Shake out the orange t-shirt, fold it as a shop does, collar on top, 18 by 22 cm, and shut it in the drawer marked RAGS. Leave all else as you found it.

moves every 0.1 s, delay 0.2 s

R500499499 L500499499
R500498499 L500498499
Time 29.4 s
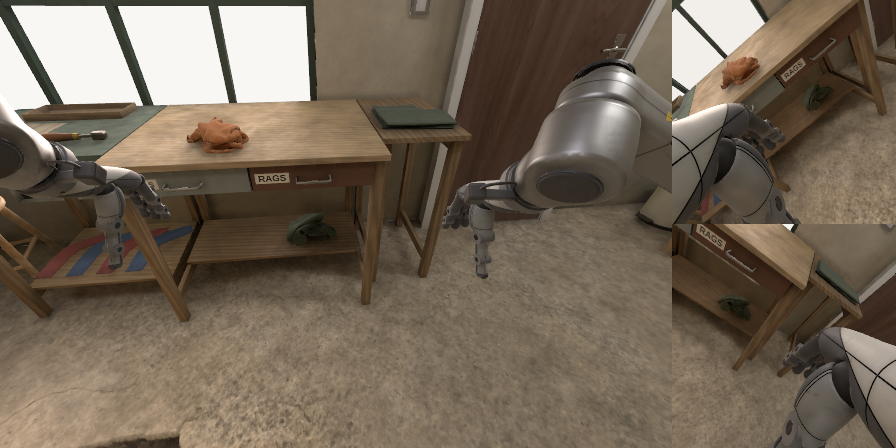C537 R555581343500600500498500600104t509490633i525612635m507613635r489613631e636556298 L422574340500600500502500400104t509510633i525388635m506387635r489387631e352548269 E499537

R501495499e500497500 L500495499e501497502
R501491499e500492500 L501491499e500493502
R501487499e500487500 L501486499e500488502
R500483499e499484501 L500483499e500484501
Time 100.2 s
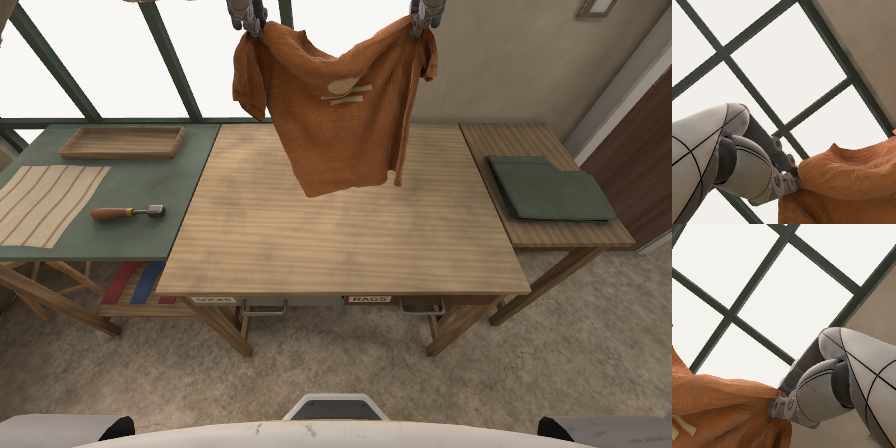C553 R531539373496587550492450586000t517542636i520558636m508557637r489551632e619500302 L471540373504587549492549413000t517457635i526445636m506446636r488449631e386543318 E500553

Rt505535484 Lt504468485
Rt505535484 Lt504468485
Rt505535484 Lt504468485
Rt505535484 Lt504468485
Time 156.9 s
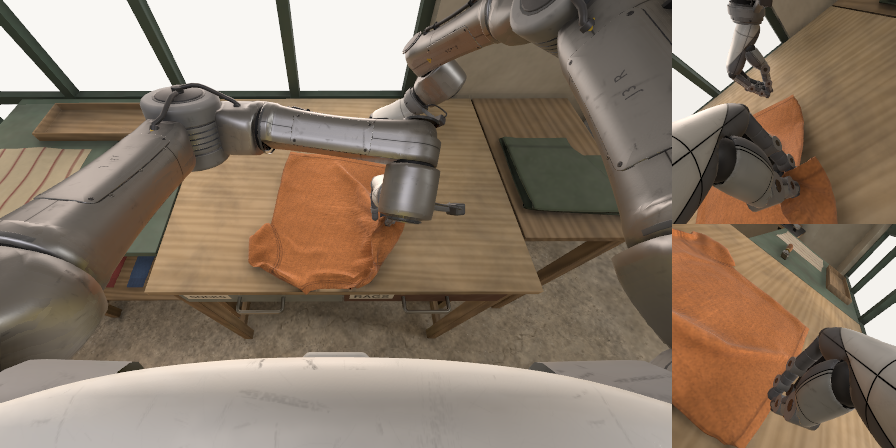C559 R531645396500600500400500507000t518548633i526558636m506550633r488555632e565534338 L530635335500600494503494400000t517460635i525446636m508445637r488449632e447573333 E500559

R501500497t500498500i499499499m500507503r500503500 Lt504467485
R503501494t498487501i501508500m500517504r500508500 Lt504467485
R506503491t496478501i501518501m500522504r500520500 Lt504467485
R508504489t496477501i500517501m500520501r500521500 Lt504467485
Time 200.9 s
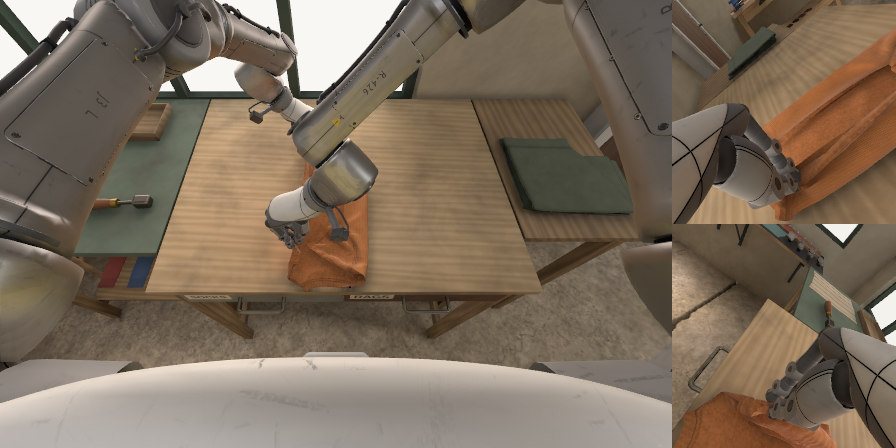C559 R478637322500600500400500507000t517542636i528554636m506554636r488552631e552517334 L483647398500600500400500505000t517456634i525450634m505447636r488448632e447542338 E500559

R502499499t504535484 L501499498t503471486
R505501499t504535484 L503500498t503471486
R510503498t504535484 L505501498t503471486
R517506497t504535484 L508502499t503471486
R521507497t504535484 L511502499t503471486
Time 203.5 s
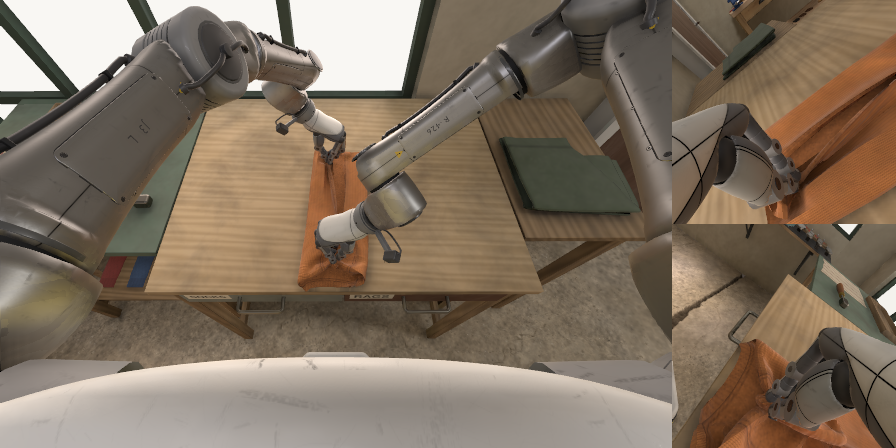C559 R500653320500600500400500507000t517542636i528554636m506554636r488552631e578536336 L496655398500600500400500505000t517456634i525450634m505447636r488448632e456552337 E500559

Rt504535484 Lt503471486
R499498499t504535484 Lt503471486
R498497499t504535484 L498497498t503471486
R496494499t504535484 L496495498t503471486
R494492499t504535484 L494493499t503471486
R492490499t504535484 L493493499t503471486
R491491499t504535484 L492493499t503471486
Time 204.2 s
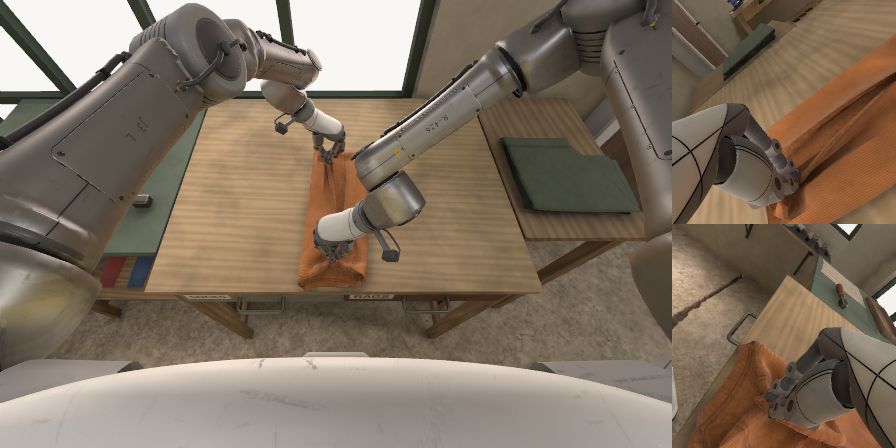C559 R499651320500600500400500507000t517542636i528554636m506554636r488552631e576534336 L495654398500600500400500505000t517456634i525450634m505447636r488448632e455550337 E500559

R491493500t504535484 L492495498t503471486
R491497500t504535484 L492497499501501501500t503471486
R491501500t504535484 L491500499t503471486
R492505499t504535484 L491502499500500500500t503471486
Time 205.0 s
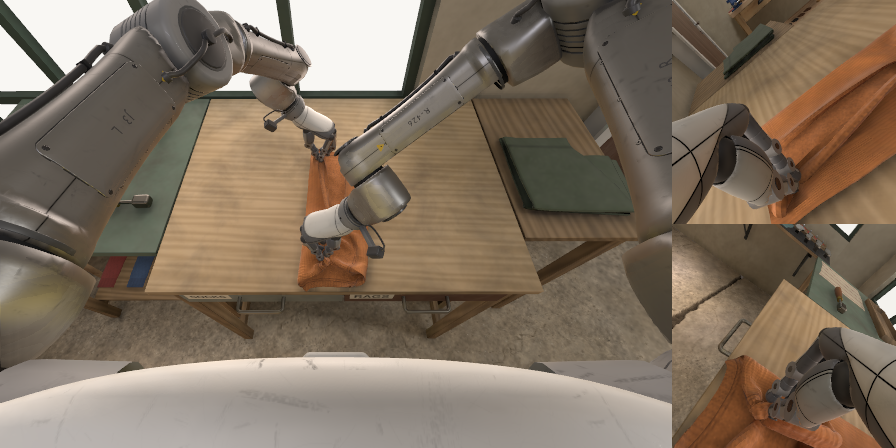C559 R493650320500600500400500507000t517542636i528554636m506554636r488552631e570534337 L489653398500600500400500506000t517456634i525449634m505447636r488448632e452549337 E500559

R499500499t504535484 Lt503471486
Rt504535484 Lt503471486
Rt504535484 Lt503471486
Rt504535484 L500499498t503471486
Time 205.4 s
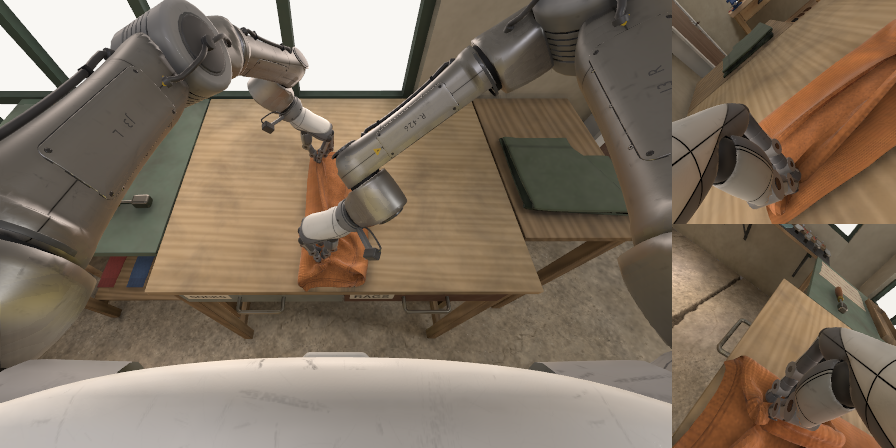C559 R491652320500600500400500507000t517542636i528554636m506554636r488552631e570536337 L488654398500600500400500506000t517456634i525449634m505447636r488448632e451550337 E500559

Rt504535484 Lt503471486
Rt504535484 Lt503471486
Rt504535484 Lt503471486
Rt504535484 Lt503471486
Rt504535484 Lt503471486
Rt504535484 Lt503471486
Rt504535484 Lt503471486
Rt504535484 Lt503471486
Rt504535484 Lt503471486
Rt504535484 Lt503471486
Rt504535484 Lt503471486
Rt504535484 Lt503471486
R499498498t504535484 L499498498t503471486
R497496499t504535484 L498497498t503471486
R493492499t504535484 L497495498t503471486
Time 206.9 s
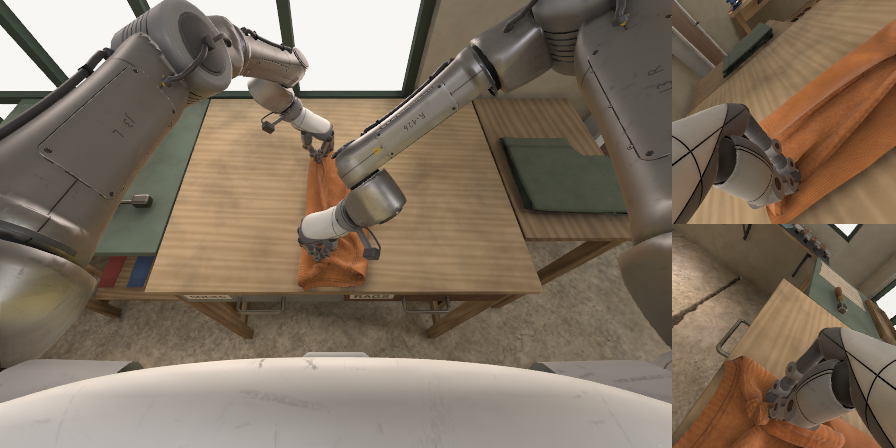C559 R492652321500600500400500507000t517542636i528554636m506554636r488552631e570536337 L488654398500600500400500506000t517456634i525449634m505447636r488448632e451550337 E500559

R490488499500500499500t504535484 L495494499t503471486
R487486499t504535484 L494493499t503471486
R486485500t504535484 L493493498t503471486
R486487499t504535484 L493493498t503471486
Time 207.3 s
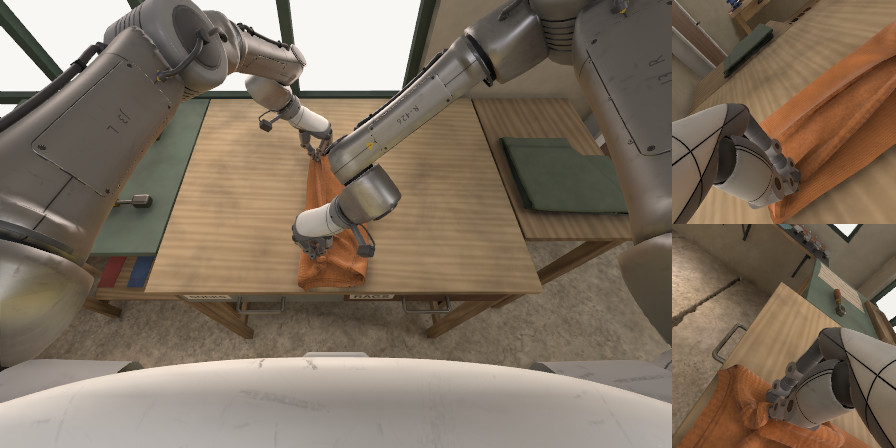C559 R488647321500600500400500507000t517542636i528554636m506554636r488552631e565531337 L486652398500600500400500506000t517456634i525450634m505447636r488448632e450548337 E500559

R486489499t504535484 L493494499t503471486
R484493500t504535484 L493495499t503471486
R483496500t504535484 L491497499t503471486
R482499500t504535484 L490498499t503471486
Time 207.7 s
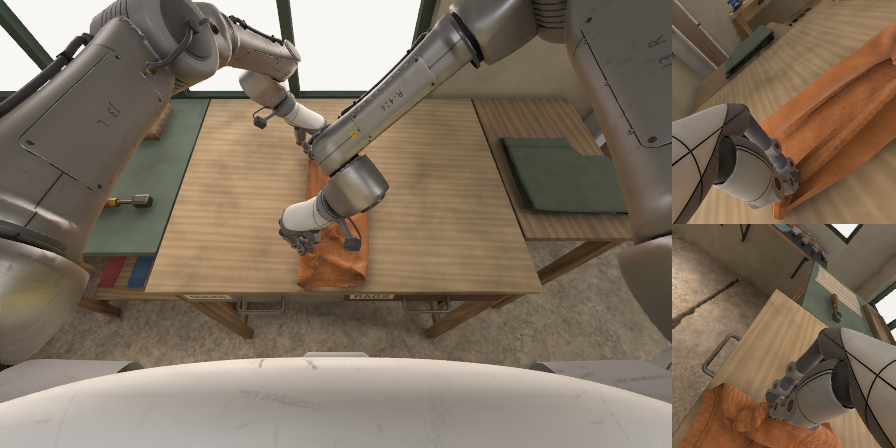C559 R482643321500600500400500507000t517542636i528554636m506554636r488552631e558526337 L483650398500600500400500506000t517456634i525450634m505447636r488448632e448546338 E500559

R481500499t504535484 L490498499t503471486
R483501499t504535484 L491498499t503471486
R487500500t504535484 L493498498t503471486
R492500499t504535484 L496499498t503471486
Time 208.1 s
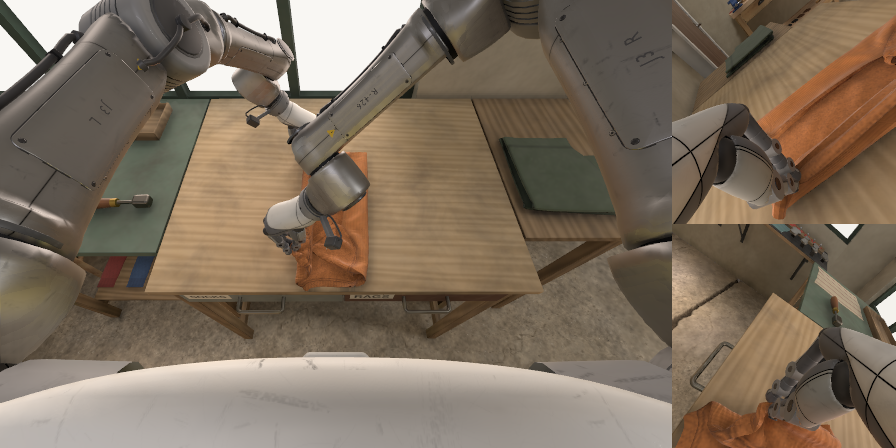C559 R475643321501600500400501507000t517542636i528554636m506554636r488552631e552525336 L480650399500600500400500506000t517456634i525450634m505447636r488448632e446545338 E500559

Rt504535484 Lt503471486
Rt504535484 Lt503471486
Rt504535484 Lt503471486
Rt504535484 Lt503471486
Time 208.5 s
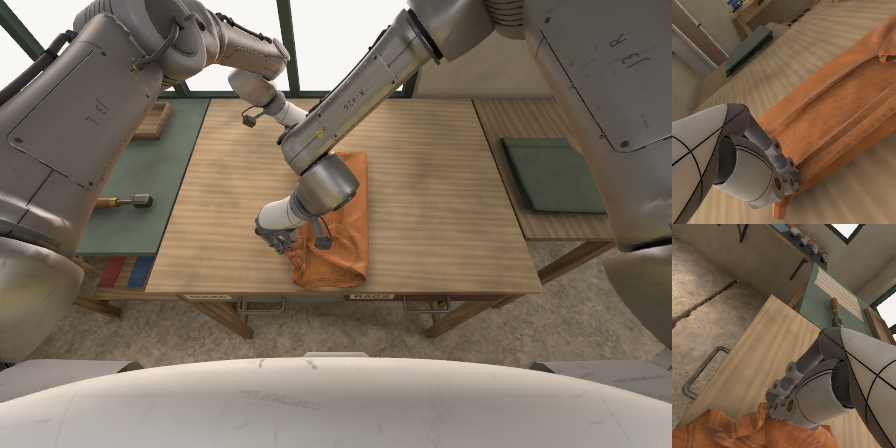C559 R472643321501600500400501507000t517542636i528554636m506554636r488552631e548525336 L478650399500600500400500506000t517456634i525450634m505447636r488448632e445545338 E500559

Rt504535484 Lt503471486
Rt504535484 Lt503471486
Rt504535484 Lt503471486
Rt504535484 Lt503471486
Rt504535484 Lt503471486
Rt504535484 Lt503471486
Rt504535484 Lt503471486
R501500499t504535484 Lt503471486
R504500499t504535484 L501499499t503471486
R508500499t504535484 L503499499t503471486
R514501498t504535484 L505499498500499500500t503471486
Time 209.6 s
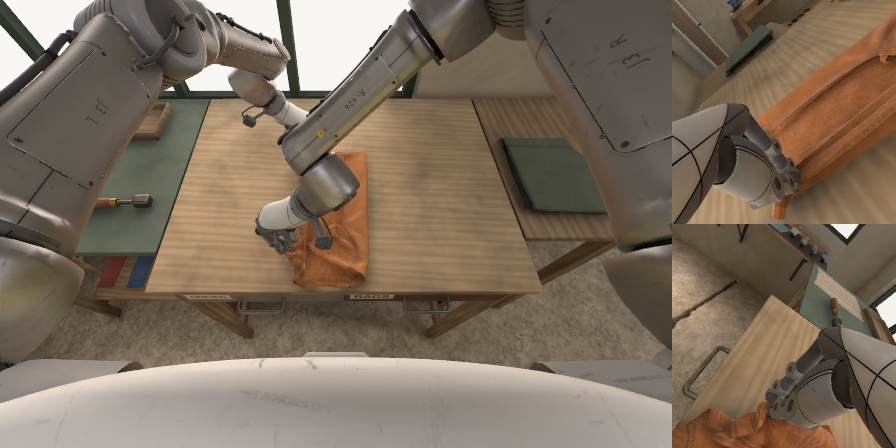C559 R472644321500600500400500507000t517542636i528554636m506554636r488552631e549526336 L478650399500600500400500506000t517456634i525450634m505447636r488448632e445545338 E500559

R518501498t504535484 L506500498t503471486
R520502497t504535484 L506500498t503471486
R519503498t504535484 L506501498t503471486
R518505498t504535484 L507501498t503471486
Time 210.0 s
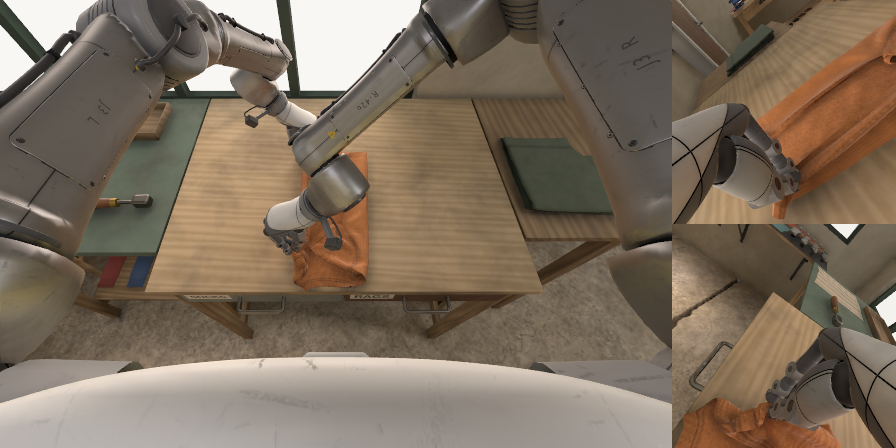C559 R477644321500600500400500507000t517542636i528554636m506554636r488552631e554527337 L480650399500600500400500505000t517456634i525450634m505447636r488448632e446546338 E500559

R518506498t504535484 L507502498t503471486
R517508498t504535484 L506502498t503471486
R516509497t504535484 L506503498t503471486
R515510498t504535484 L506503498t503471486
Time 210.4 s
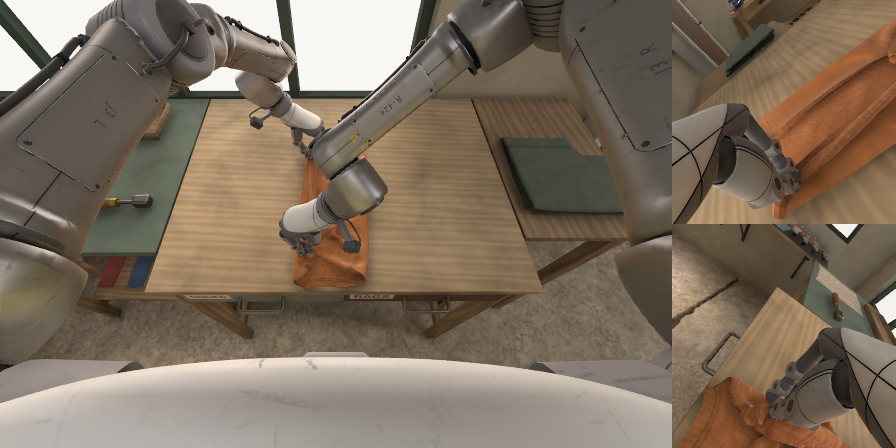C559 R485646321500600500400500507000t517542636i528554636m506554636r488552631e563530337 L483651399500600500400500505000t517456634i525450634m505447636r488448632e448547338 E500559

R515511498t504535484 L506504498t503471486
R512509498t504535484 L505503498t503471486
R509506498t504535484 L504502498t503471486
R505503498t504535484 Lt503471486
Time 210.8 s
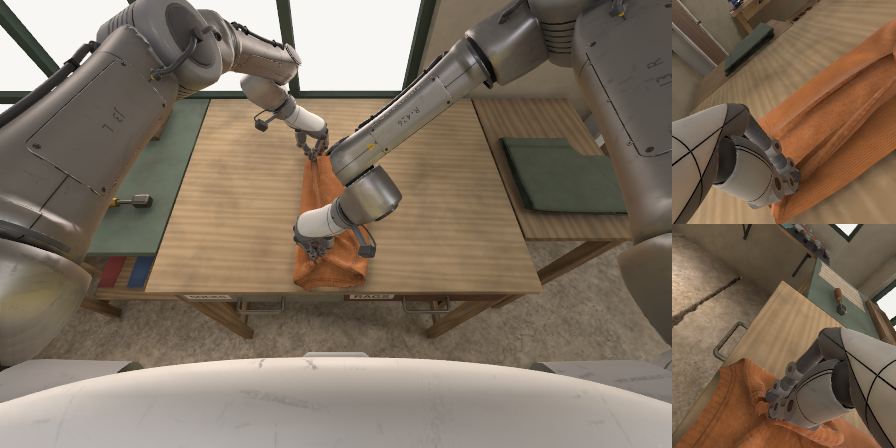C559 R491651321500600500400500507000t517542636i528554636m506554636r488552631e569535337 L485653399500600500400500505000t517456634i525449634m505447636r488448632e449549337 E500559

Rt504535484 Lt503471486
Rt504535484 Lt503471486
Rt504535484 Lt503471486
Rt504535484 Lt503471486
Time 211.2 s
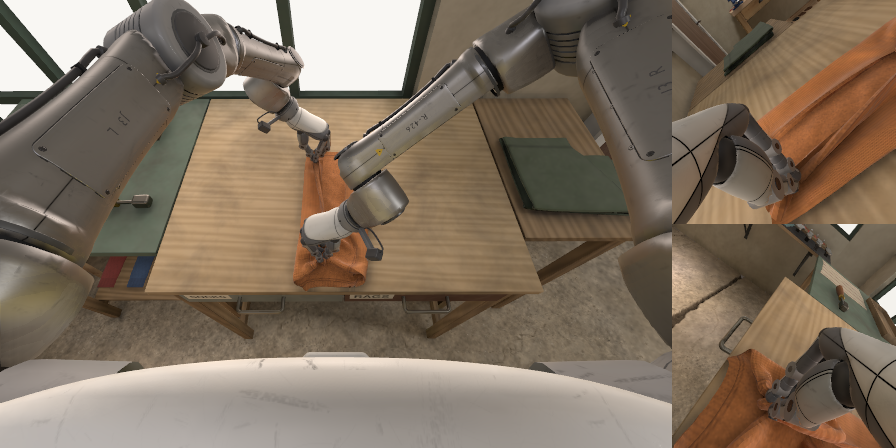C559 R493652320500600500400500507000t517542636i528554636m506554636r488552631e571536337 L486654398500600500400500505000t517456634i525450634m505447636r488448632e450550337 E500559

Rt504535484 Lt503471486
R501500499t504532486i493485493m500492495r500501501 L501499498t503474488i496513494m500508496r500499500
R503500499t502517493i497497499m501501498r500508501 L503500498t501488495i499502499m501499498r500492500
R504499498t499497498i497512501m501511500r500517502 L505501498t499505499i501488501m501487500r500487500
R505499498t498489499i496517501m500511500r501513500 L505501498t498513500i501484501m501488499r500486500
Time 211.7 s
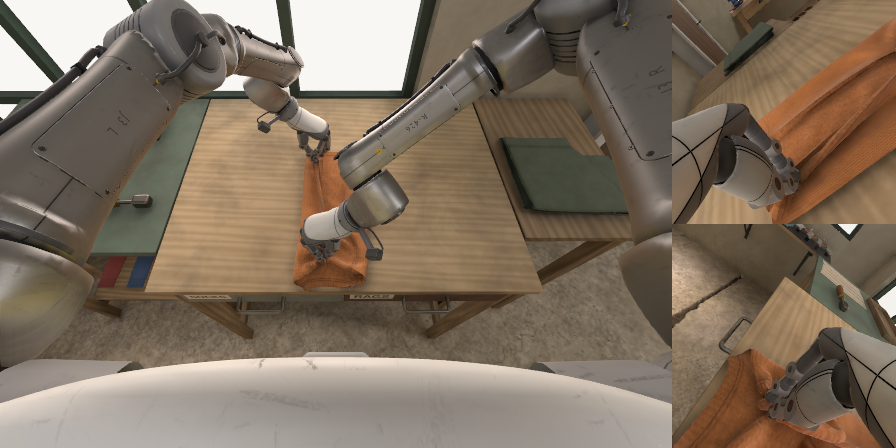C559 R493652320500600500400500507000t517542636i529552635m506554636r488552631e571536337 L486654399500600500400500505000t517456634i525449635m505447636r488448632e450550337 E500559

R505500499t498485500i498517500m500514500r501507499 L505500497t497516501i500481500m500486500r500492499
R505500499t498490500i498509499m500508500r500505499 L505500497t498510501i499489500r500493500
R505500499t500497500i499502499m500504500 L505500498t500503500i499496500m500496501
R505501499 L505499499
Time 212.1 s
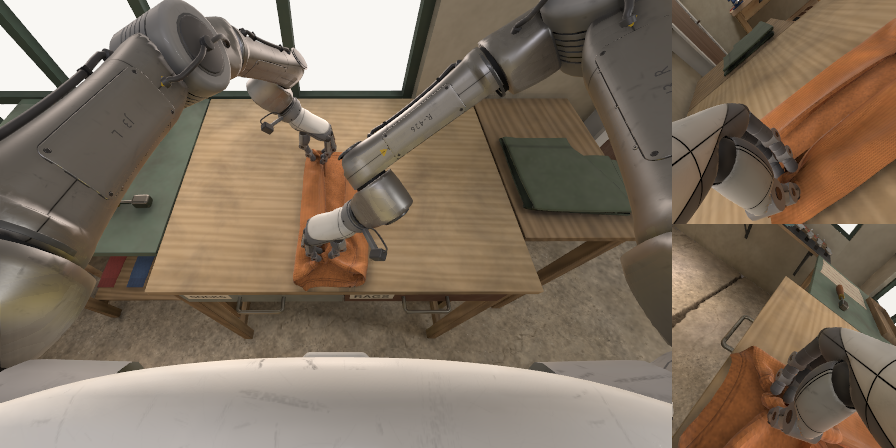C559 R495653320500600500400500507023t515531634i525571636m507570635r489568632e573536337 L488655398500600500400500505022t515469634i525430635m506431635r488433631e451551337 E500559

R506501499t500501500m500499500 L505499498i500501500
R508500499 L506499498
R510499500 L507498498
R511499500 L508498498
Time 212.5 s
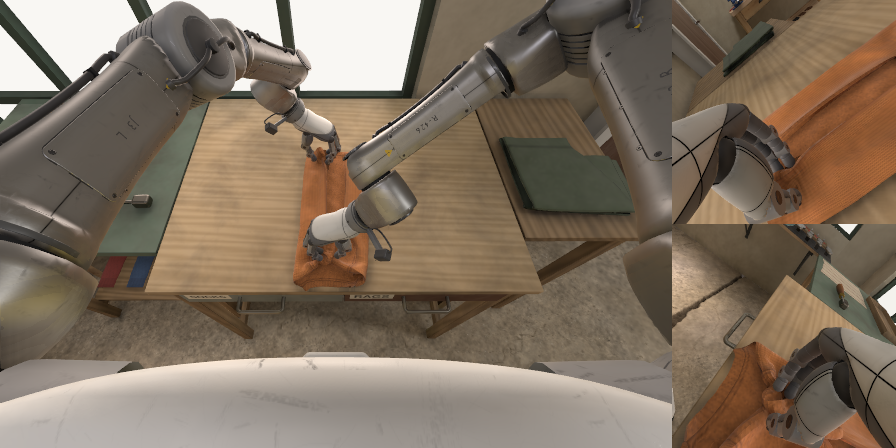C559 R497653320500600500400500507025t515530634i525571635m507571635r488571632e574536337 L490655398500600500400500505024t515470634i525429636m506429636r488429631e452551337 E500559

R512499499 L509498497
R512499499 L510498497
R511498500 L510497498
R510496501e508496498 L509496499
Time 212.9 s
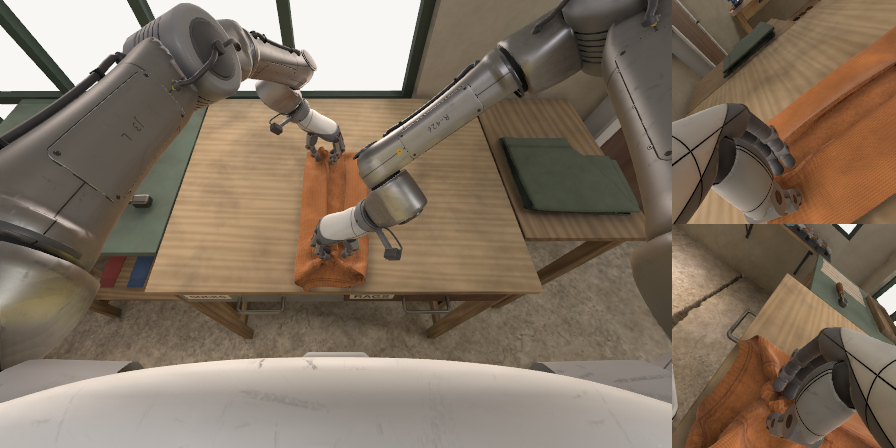C559 R502653321500600500400500507024t515531634i525571635m507571635r488571632e579535336 L493655398500600500400500505024t515470634i525429635m506429636r488429631e454551337 E500559

R509492500 L507493499
R507489499 L505489498
R504489499 L503489497
R501493499
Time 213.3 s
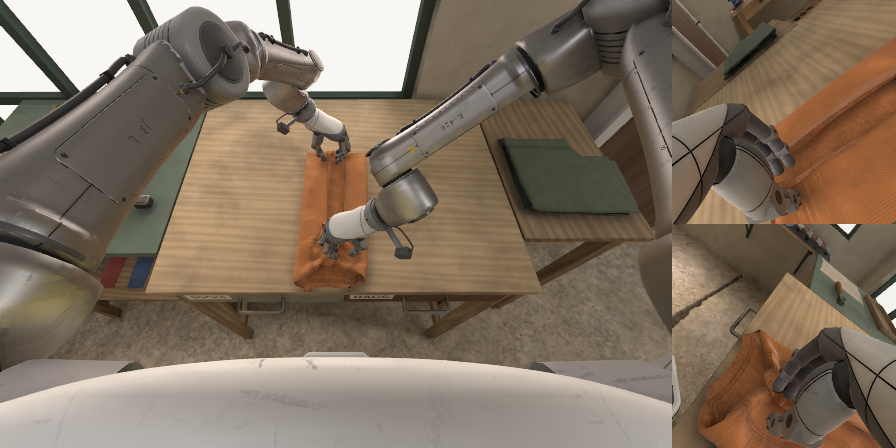C559 R506652321500600500400500507024t515531634i525571635m507571635r488571632e583535335 L497654398500600500400500505024t515470634i525429635m506429636r488429631e457552336 E500559

L499497498
hold
hold
R500499498
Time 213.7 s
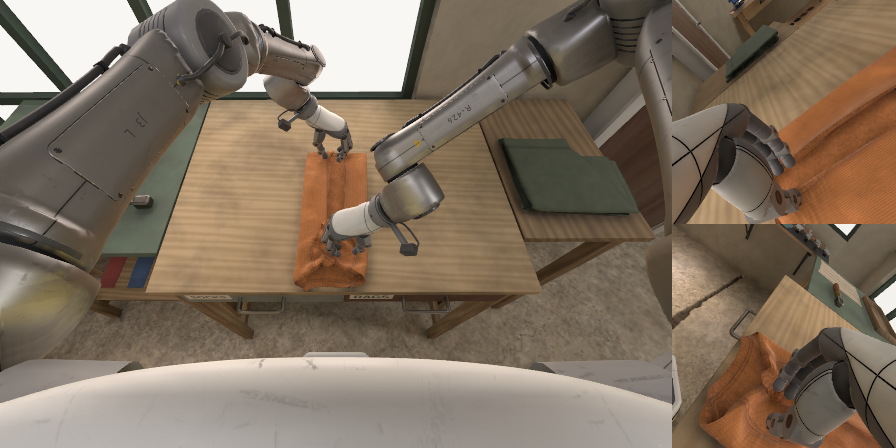C559 R507649321500600500400500507024t515531634i525571635m507571635r488571632e584531334 L498652398500600500400500505024t515470634i525429635m506429636r488429631e457549337 E500559

hold
hold
hold
R502492500500502500500 L494491498500498500500
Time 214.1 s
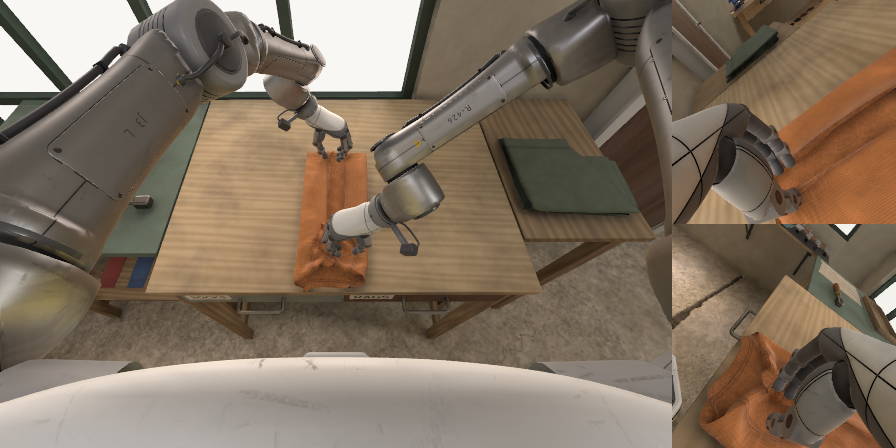C559 R507649321500600500400500507024t515531634i525571635m507571635r488571632e584531334 L498652398500600500400500505024t515470634i525429635m506429636r488429631e457549337 E500559

R506484500500505500500 L489483497500496500500
R511476500500508501500 L481475495500494500500
R516474499500510501500 L476473492500492500500
R520477501500512500500 L470475491500489500500
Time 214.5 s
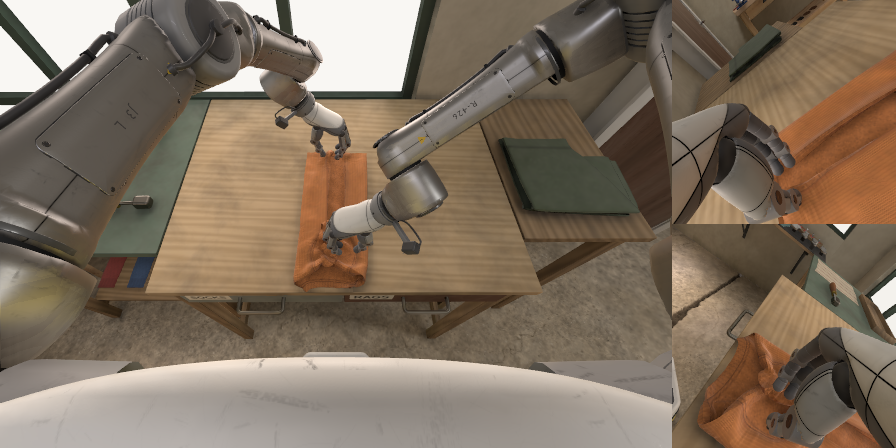C559 R509645321500600500401500511024t515531634i525571635m507571635r488571632e589528332 L495648397500600500400500501024t515470634i525429635m506429636r488429631e453540337 E500559

R523482501500514500500 L467480489500487500500
R525486501500515500500 L464486488500486500500e478472495
R527489501500515500500 L463488487499486500500e477476494
R528490501500515500500 L464489486499487500500e473481494
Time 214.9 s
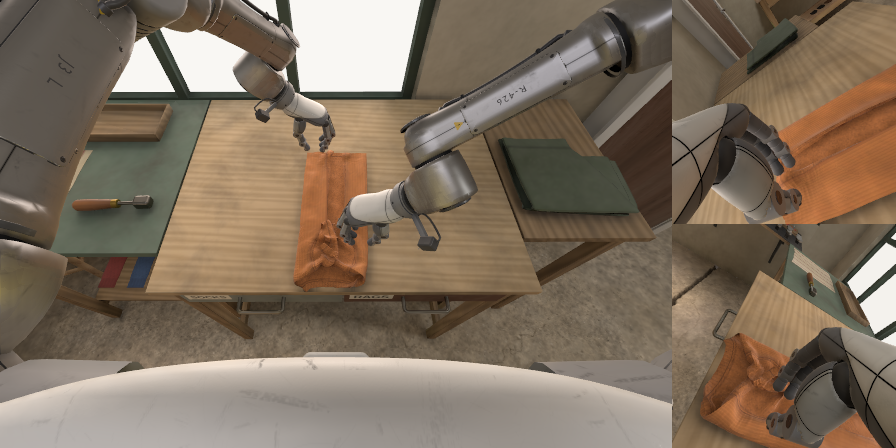C559 R516637323499600500404499527024t515531634i525571635m507571635r488571632e601526327 L484639395500600501401500487024t515470634i525429635m506429636r488429631e444528337 E500559

R528490501500515499500 L463489486500486500500
R527490501500515499500 L462490486500486500500
R526490501500515500500 L462489486499486500500
R527491501500515500500 L463489486499486501500
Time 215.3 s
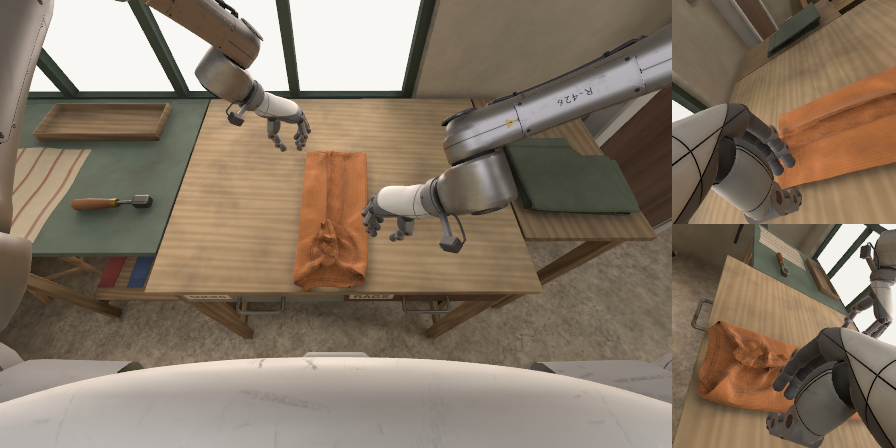C559 R528632324499600500412499547024t515531634i525571635m507571635r488571632e617526317 L469634390500600501405500467024t515470634i525429635m506429636r488429631e432516333 E500559

R527491501500514500500 L465490487500487501500
R522492501500512499500 L471491489500489500500
R515494500500509499500 L478494492500492500500
R508497500 L488496496500495500500
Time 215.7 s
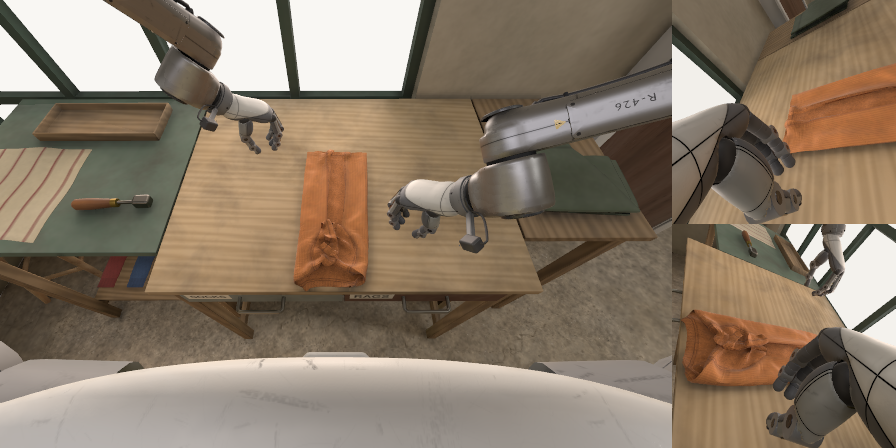C559 R540628325499600500425499566024t515531634i525571635m507571635r488571632e630525304 L452630384499600501415500447024t515470634i525429635m506429636r488429631e417507327 E500559

L496499498
R500499500500500500500
hold
hold
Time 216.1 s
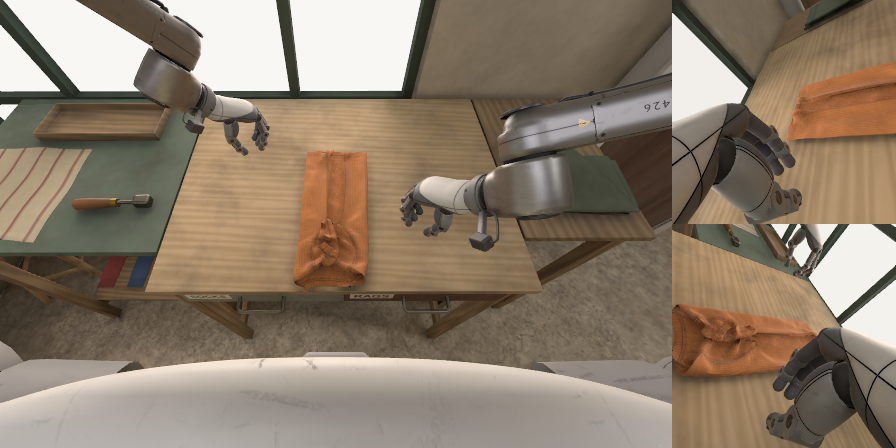C559 R544627325500600500429500571024t515531634i525571635m507571635r488571632e632525302 L448629383500600500418500442024t515470634i525429635m506429636r488429631e415506326 E500559

hold
R498499498
hold
hold
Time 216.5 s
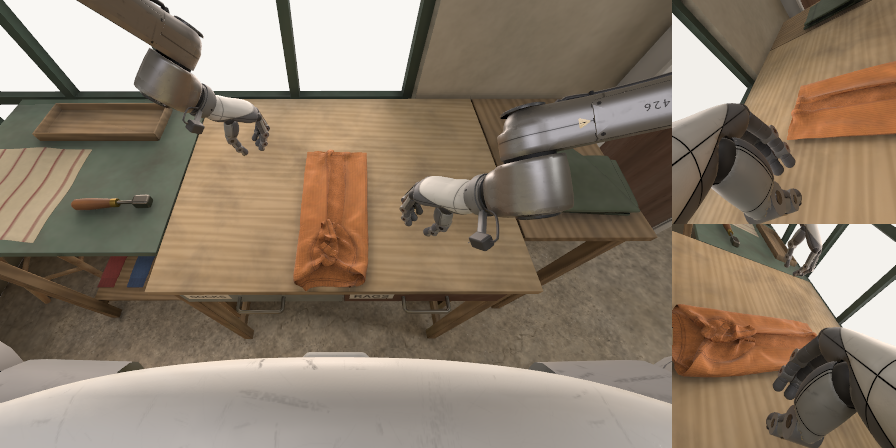C559 R544627325500600500429500571024t515531634i525571635m507571635r488571632e632525303 L448629382500600500418500442024t515470634i525429635m506429636r488429631e415506326 E500559

hold
R492502500500497499500t499496500i500504500m500504500r500504500
R483504501499494498500
R472507503499490498500
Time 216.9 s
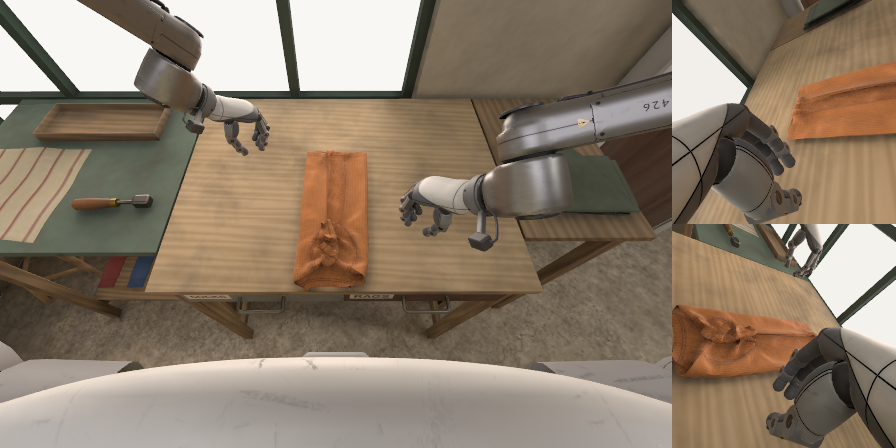C559 R543627325500600500429500570024t515530634i525571635m507571635r488571632e632525303 L448629382500600500418500442024t515470634i525429635m506429636r488429631e415506326 E500559

R465509504499487497500e459497538
R462510504498486496500e453496539
R462509504498486496500e449493536
R462509503499486497500e447493532
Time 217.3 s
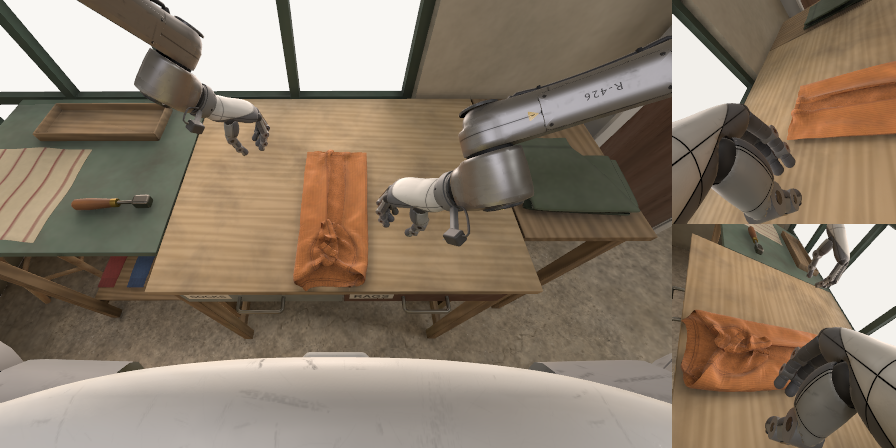C559 R530631327505600498418505557032t515527634i525575635m507574635r488575632e616524318 L449629382500600500418500442024t515470634i525429635m506429636r488429631e415506326 E500559

R462509504499486497500e443490529
R463510503498486497500
R463510504498485497500
R463510503498485497500
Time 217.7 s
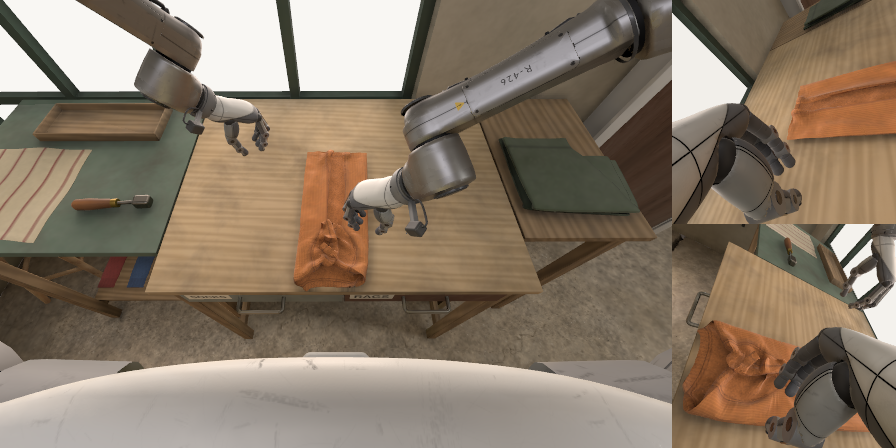C559 R515635329510599497408511539032t515527634i525575635m507574635r488575632e593521330 L449629382500600500418500442024t515470634i525429635m506429636r488429631e415506326 E500559

R463511503499486497500
R468514502499488497500
R474519502499490498500
R482525501500494499500
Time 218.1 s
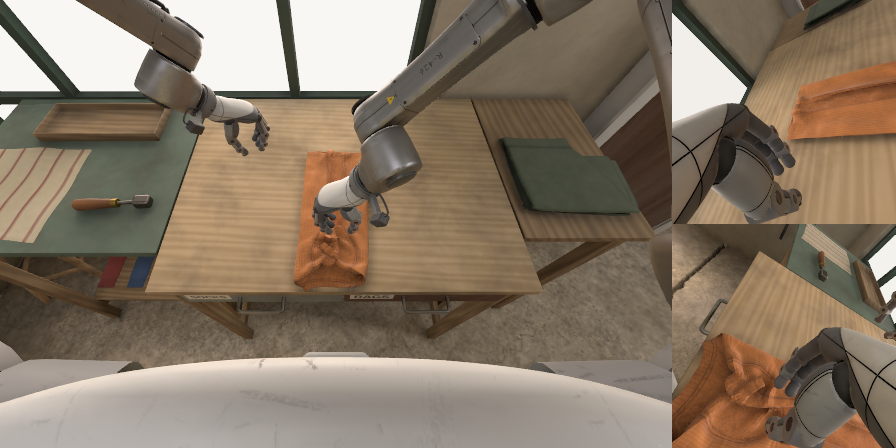C559 R501640330515599497404516521032t515527634i525575635m507574635r488575632e569515333 L449629382500600500418500442024t515470634i525429635m506429636r488429631e415506326 E500559

R488529499
R494527499
R498521500e500525506
R499511498e496512502
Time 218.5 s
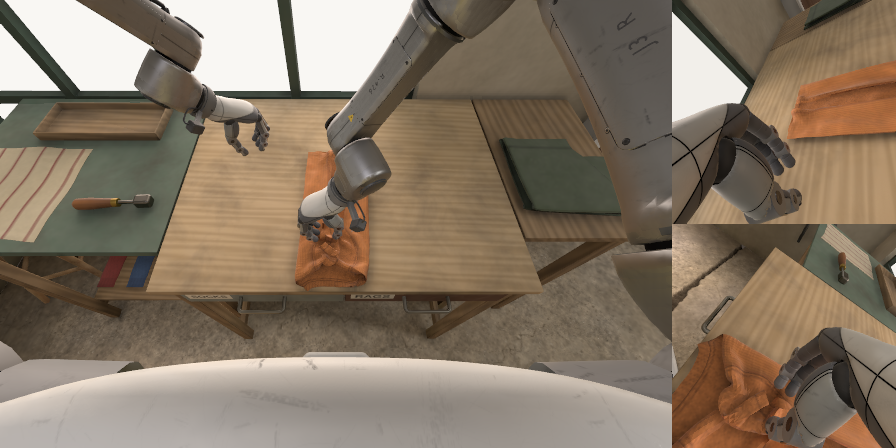C559 R495650331518598497403518514032t515527634i525575635m507574635r488575632e547517334 L449629382500600500418500442024t515470634i525429635m506429636r488429631e416506326 E500559

Re496504500
hold
hold
hold
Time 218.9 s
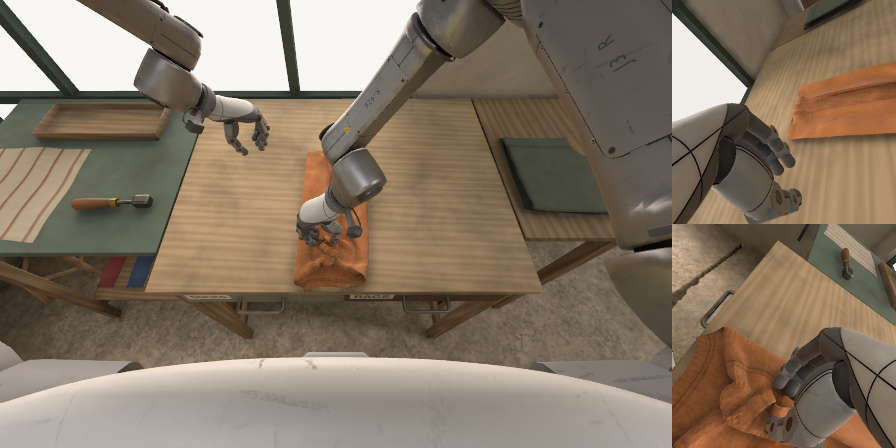C559 R494654331517598498402517514032t515527634i525575635m507574635r488575632e548523336 L449629382500600500418500442024t515470634i525429635m506429636r488429631e416506326 E500559

Rt500501500m500499500r500499500
Rt501504500i500497500m500496500r500495500
Rt501505500i500496500m500495500r500494500
R501500498i500496500m500495500r500494500
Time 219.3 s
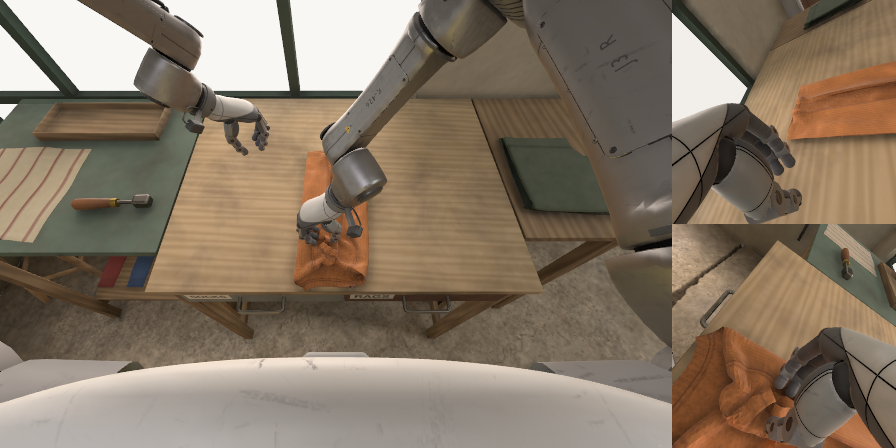C559 R493654331517599498402517514031t515527634i525575635m507574635r488574632e548524335 L449629382500600500418500442024t515470634i525429635m506429636r488429631e416506326 E500559

Rt501503500i500496500m500495500r500494500
Rt500503500i500496500m500495500r500494500
Rt500503500i500495500m500495500r500494500
Rt501503500i500495500m500494500r500494500
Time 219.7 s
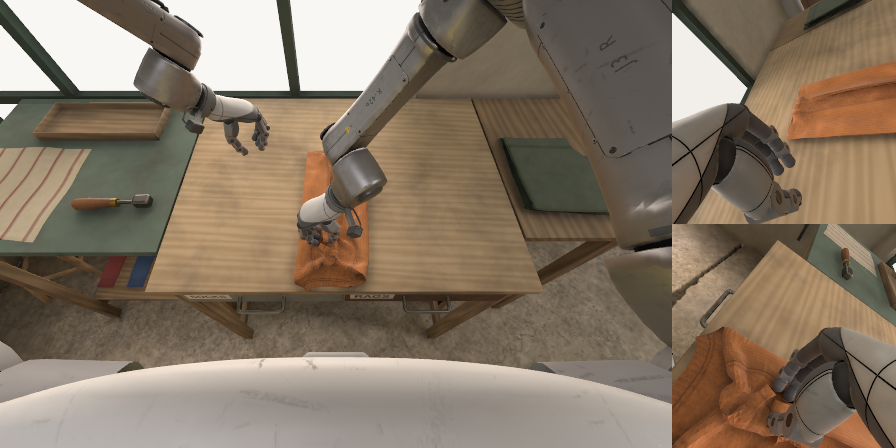C559 R493654331517598498402517514020t516532634i525569635m507567636r488566632e548524336 L449629382500600500418500442024t515470634i525429635m506429636r488429631e416506326 E500559

Rt501504500i500495500m500494500r500494500
Ri500495500m500494500r500494500
Rt501504500i500495500m500494499r500494499
Rt501504500i500495500m500494499r500494499
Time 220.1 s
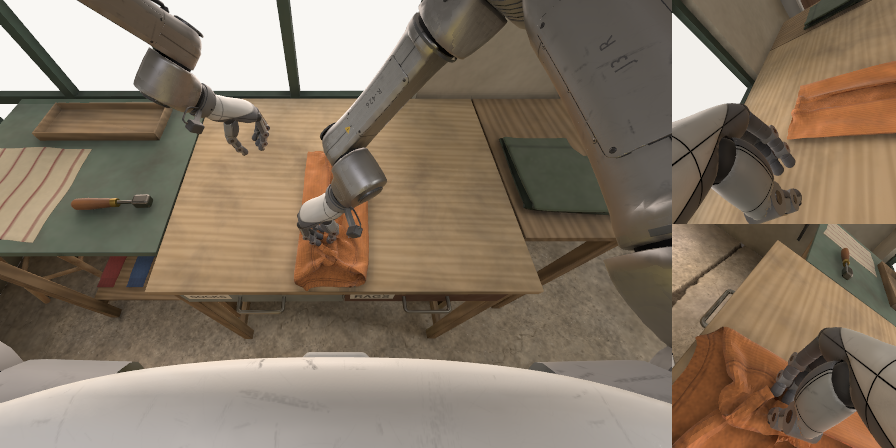C559 R493654331517598498402517514008t516537634i525562635m507559636r488557632e548524336 L449629382500600500418500442024t515470634i525429635m506429636r488429631e416506326 E500559

Rt501504500i500495500m500494500
Rt501504500i500494500r500498500
Rt501505500i500494499m500497500
Rt501506500i500495499
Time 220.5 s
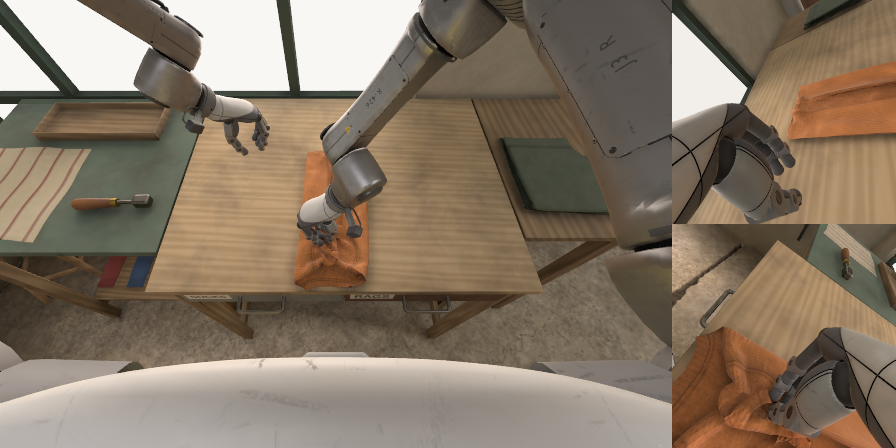C559 R493654331517598498402517514000t517540635i525556636m507553636r488552631e548524336 L449629382500600500418500442024t515470634i525429635m506429636r488429631e416506326 E500559

Rt501507500i500497499
Rt501508499
Ri499499500
Rt502517494i498493497m499492496
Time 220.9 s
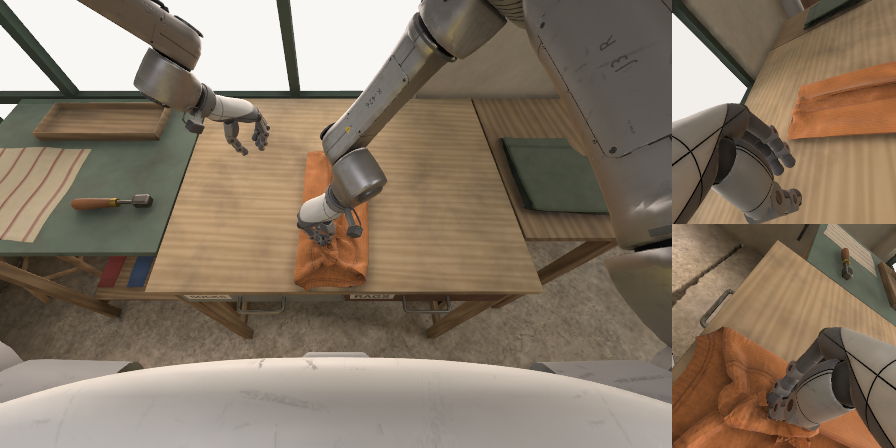C559 R493654331517598498402517514000t517542636i525553635m507554637r488552631e548524336 L449629382500600500418500442024t515470634i525429635m506429636r488429631e416506326 E500559

Rt503528488i496486494m499489494
Rt504534484i495484493m498487493
Rt504534484
Rt504532484
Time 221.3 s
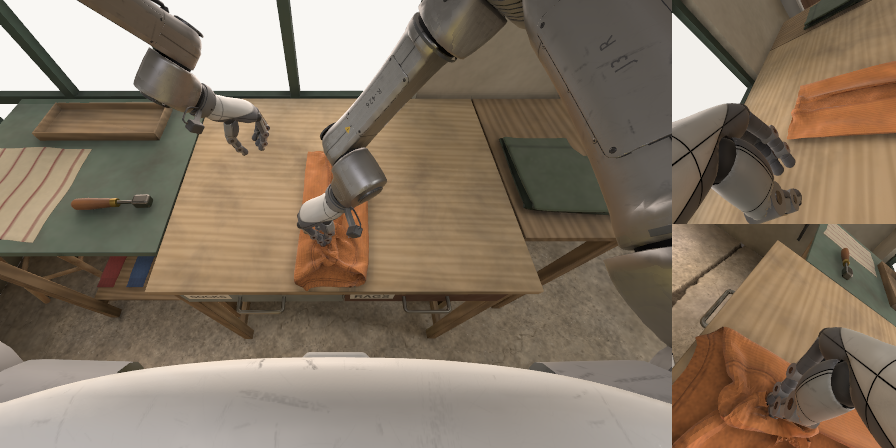C559 R493654331517598498402517514000t517545635i526550634m506553637r488552631e548524336 L449629382500600500418500442024t515470634i525429635m506429636r488429631e416506326 E500559

Rt504531485
Rt503529486i493484493
Rt503528486
Rt503528486
Rt503528486m502495497
Rt503528486i494481491
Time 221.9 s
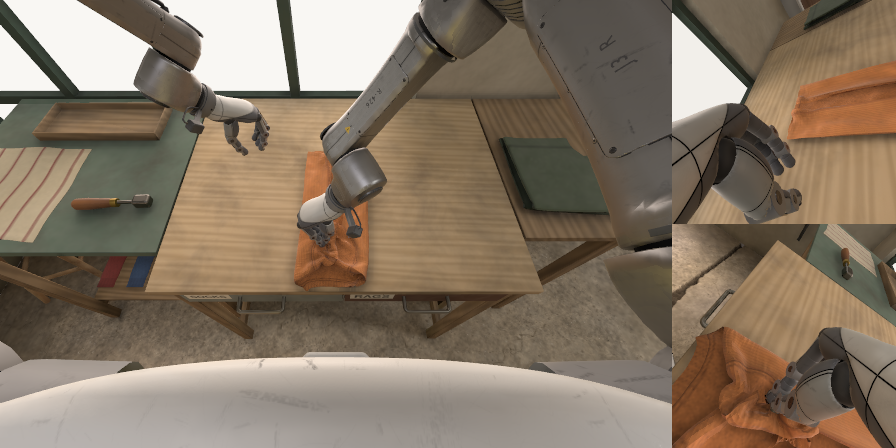C559 R493654331517598498402517514000t518548634i526554636m503548634r488550631e548524336 L449629382500600500418500442024t515470634i525429635m506429636r488429631e416506326 E500559

R503500498t503528486
Rt503528486
Rt503528487m501493496
Rt503528487i493482492
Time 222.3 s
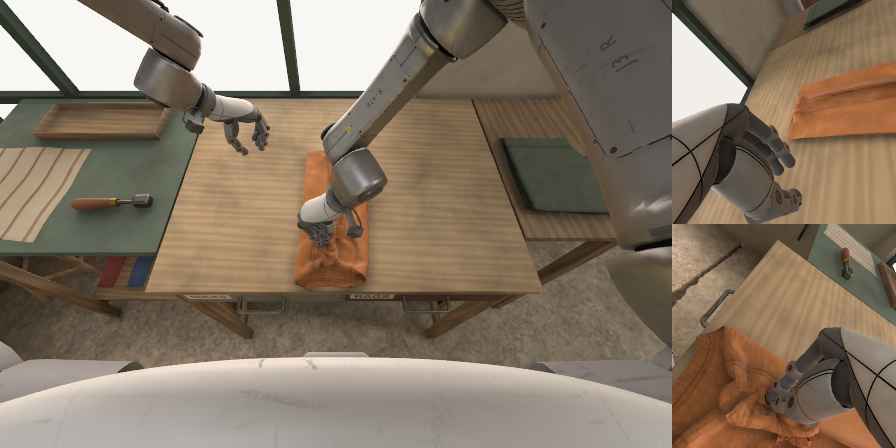C559 R494654331517598498403517514000t518549634i527554636m505549635r488551631e548524336 L449629382500600500418500442024t515470634i525429635m506429636r488429631e416506326 E500559

Rt503527486
Rt503526486
R501499498t503526486i492483492
R503496498500500501500t503527486
R504494497501500503500t503527486
